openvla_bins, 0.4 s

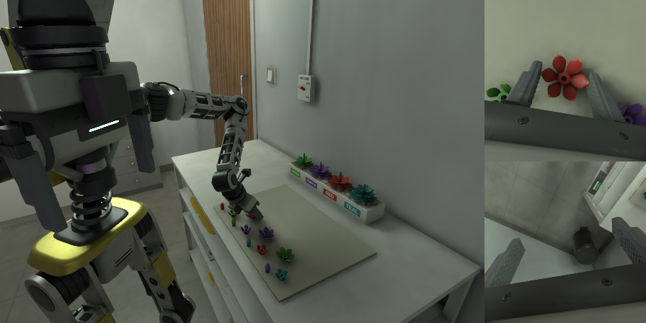R -146 26 282, 5 91 41, 38 -40 83, 110. L 38 181 921, 44 59 68, 68 27 -68, 57. Base. Camera 583, -5 -91 -41

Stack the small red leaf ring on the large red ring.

128 128 128 128 128 128 255 187 96 138 129 148 137 120 128 128 128
